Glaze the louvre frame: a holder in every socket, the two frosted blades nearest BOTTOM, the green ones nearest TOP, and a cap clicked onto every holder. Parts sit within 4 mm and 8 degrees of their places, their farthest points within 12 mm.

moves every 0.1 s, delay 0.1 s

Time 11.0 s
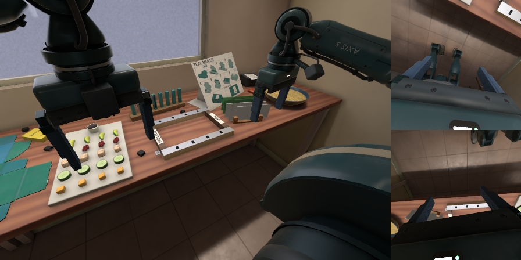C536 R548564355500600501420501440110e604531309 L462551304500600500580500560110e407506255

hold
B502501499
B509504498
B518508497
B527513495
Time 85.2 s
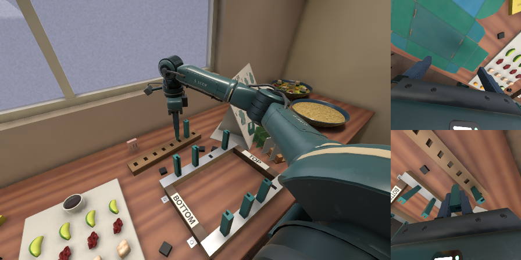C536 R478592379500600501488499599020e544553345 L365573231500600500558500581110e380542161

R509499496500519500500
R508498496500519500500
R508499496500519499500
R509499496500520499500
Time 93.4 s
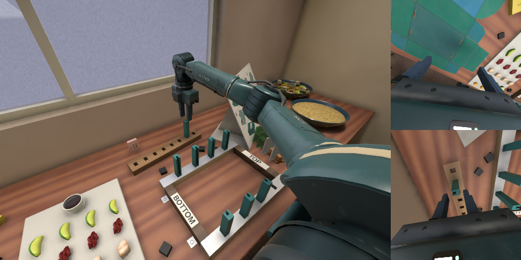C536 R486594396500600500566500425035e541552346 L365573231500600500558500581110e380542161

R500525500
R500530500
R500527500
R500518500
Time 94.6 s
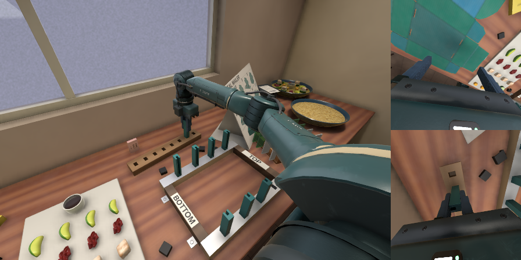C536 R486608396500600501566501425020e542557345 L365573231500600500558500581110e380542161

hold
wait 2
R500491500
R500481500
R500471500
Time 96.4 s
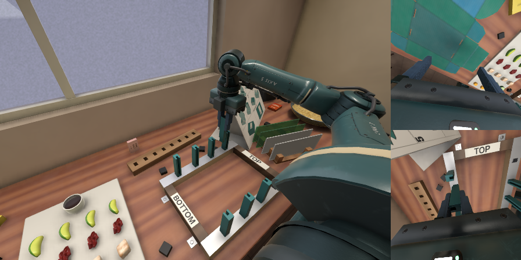C536 R523586367500600502563501423020e584549331 L365573230500600500558500581110e380542161

R541501463499502500500
R541501462
R540501461
R538501460499501500500e531479445
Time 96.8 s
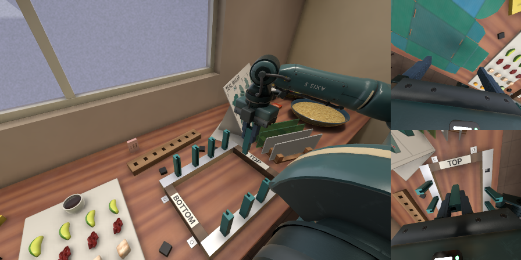C536 R541586351501600501562501421020e602541313 L365573231500600500558500581110e380542161

R536501459499502500500e525481442
R532502462500502501500e519485442
R528505467e513488447
R518507479e507493465
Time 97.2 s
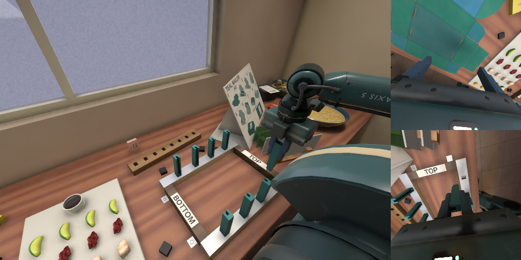C536 R557588333500600502560501420020e614532283 L365574231500600500558500581110e380542161

R509509490
R503508497
R502506500
R501503500
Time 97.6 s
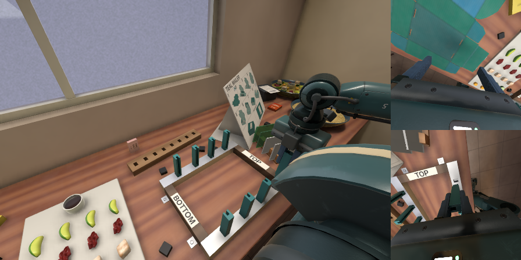C536 R559591330500600501560501420020e615531279 L365574230500600500558500581110e380542161

hold
hold
R500509501
R500519501501500499500
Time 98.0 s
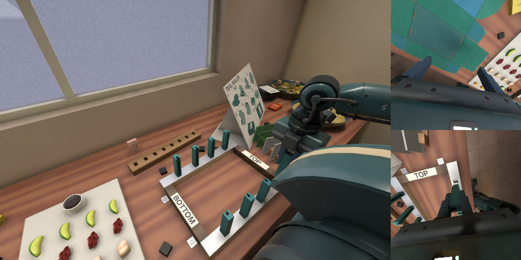C536 R559592331500600501560501420020e615530279 L365574231500600500558500581110e380542161

R501524500
R501525500
R500522500
R500519500
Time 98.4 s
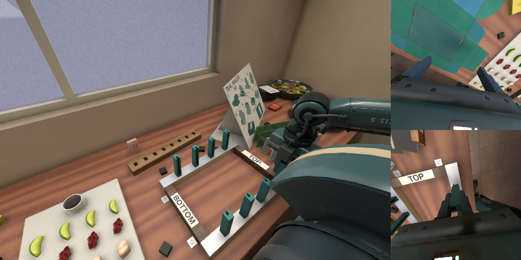C536 R560602331501600502560501420020e614530281 L365574231500600500558500581110e380542161

R500516500
R500516500
R500514500e500504504
R500510500
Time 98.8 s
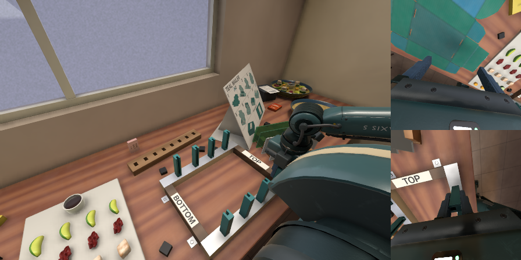C536 R560607331501600502560501420020e614530283 L365574231500600500558500581110e380542161

hold
hold
R500506500500501500515
R500503500
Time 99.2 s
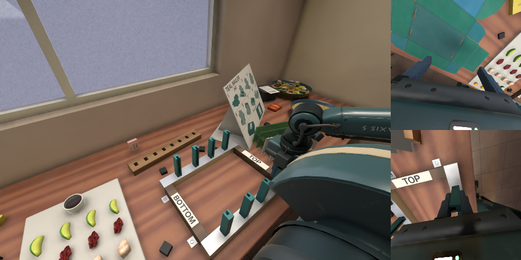C536 R560607331501600502560501420021e614530283 L365574231500600500558500581110e380542161

R500499501500500500500
R500495500
R500496500
R500496500
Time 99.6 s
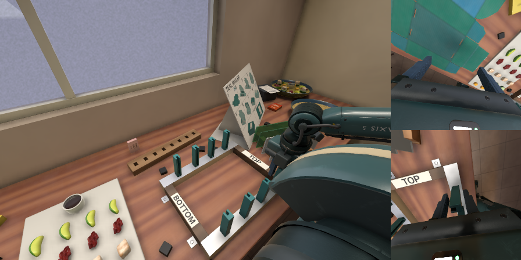C536 R560607331502600502560500420035e614530283 L365573231500600500558500581110e380542161

R500489500
R500480500
R500471500
R501467502500500501489e501502493
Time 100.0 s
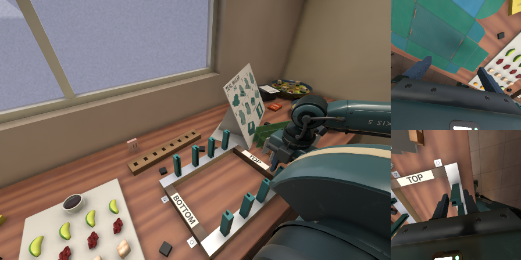C536 R560601331502600502560501420035e614530281 L365573231500600500558500581110e380542161

R509475511500502501500e501504496
R519487522500505500500
R529497532499508500500
R535501539499510500500
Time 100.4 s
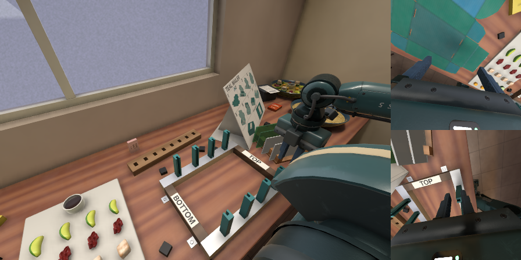C536 R567592339501600501554500416024e615530280 L365574230500600500558500581110e380542161

R538503542500510500500e498504514
R538503543500510500500e497505518
R538502544501510500500e496506521
R537503543501510499500e494506525
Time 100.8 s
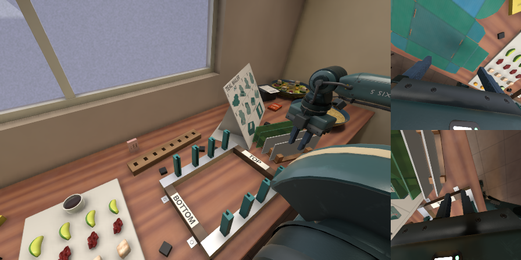C536 R581592355501600500543500410024e614532285 L365574231500600500558500581110e380542161

R535505540500510499500e493507525
R531507535500509499500e493509523
R520509523
R510511512501503499500
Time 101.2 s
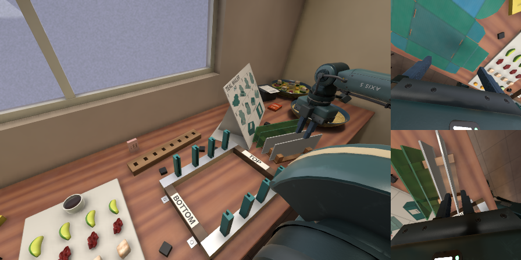C536 R595595370501600500530500405024e611535296 L365574230500600500558500581110e380542161

R504509505
R501506502
hold
hold
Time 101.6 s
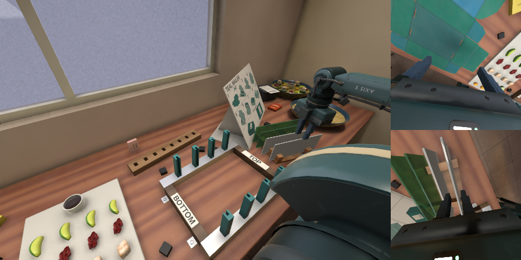C536 R596598373502600501529500404024e610536298 L365574231500600500558500581110e380542161

hold
R500508500
R500517500500499501500
R500526500
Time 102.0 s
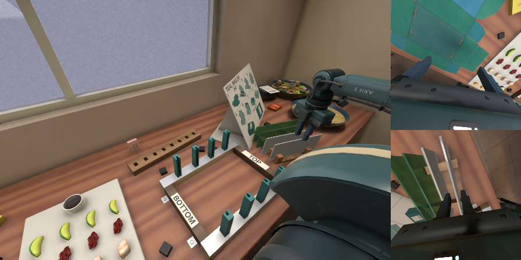C536 R596600372502600501529500404024e610536298 L365574231500600500558500581110e380542161

R500531500500500500500
R500527501
R500519500
R500510500
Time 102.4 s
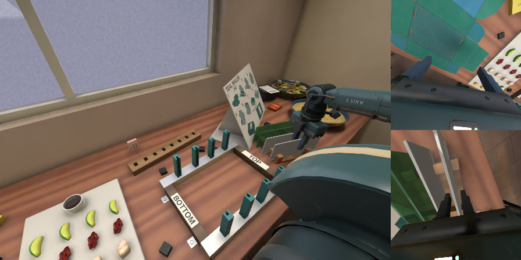C536 R596612373501600500529500404024e609537300 L365574230500600500558500581110e380542161

hold
hold
R500499500501500500476
hold
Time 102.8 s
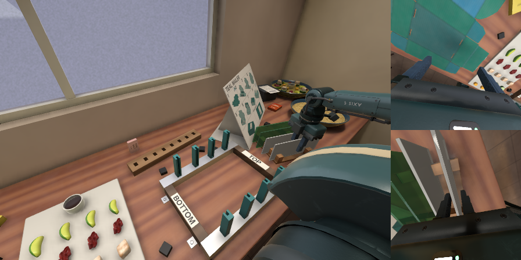C536 R596613373501600500529500404024e609537301 L365574231500600500558500581110e380542161

R500500500500500500500
hold
hold
hold
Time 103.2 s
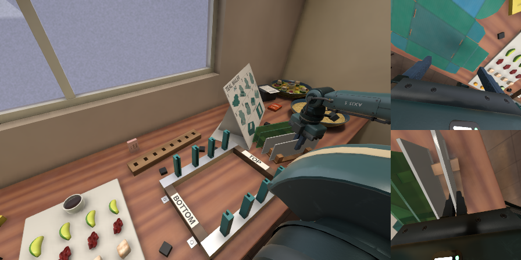C536 R596613373501600501529500404005e609537301 L365574231500600500558500581110e380542161

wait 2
R500491500
R500481500
R500470500
R499463499
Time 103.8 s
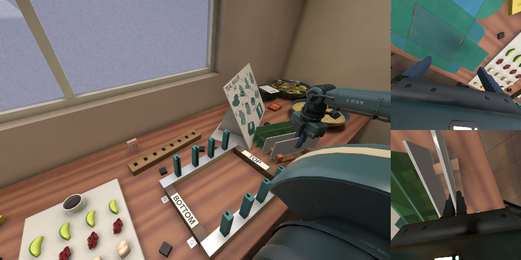C536 R596608372501600501529500404005e610536299 L365574230500600500558500581110e380542161

R498453499500499500500e503500493
R495448499500497500500
R487452498500492501500
R478463496499488500500
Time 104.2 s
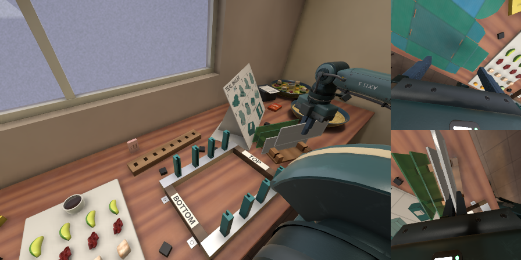C536 R595591372501600501531501405005e610536297 L365574231500600500558500581110e380542161

R471477494499484500500
R469489492500481500500
R468495489500480500500
R469496487500480500500
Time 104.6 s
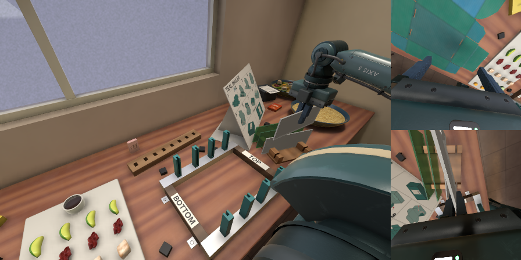C536 R584580370501600501551500414005e610536299 L365574230500600500558500581110e380542161

R469495486500480501500e499505503
R470495485500480501500
R470495484499481500500
R470495484499481500500
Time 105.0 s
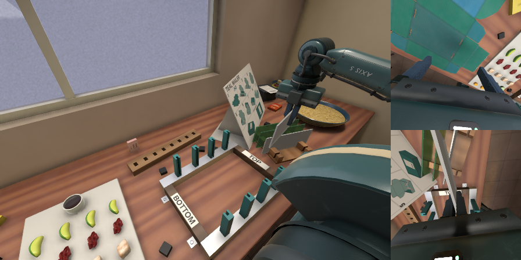C536 R569578363501600501577500436005e609537300 L365573230500600500558500581110e380542161

R470495484500480500500
R471495484500480501500
R471494483500480501500
R471494484500480500500
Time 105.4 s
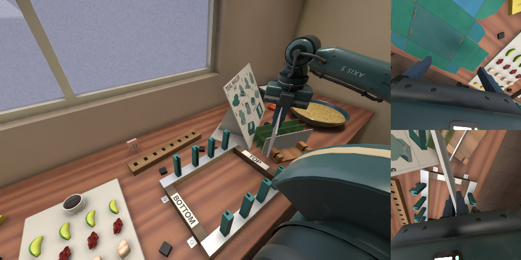C536 R558576357501600501590500457005e609537302 L365574231500600500558500581110e380542161

R471495484500480500500
R470495483500480500500
R470495483500480500500
R471495483500481500500
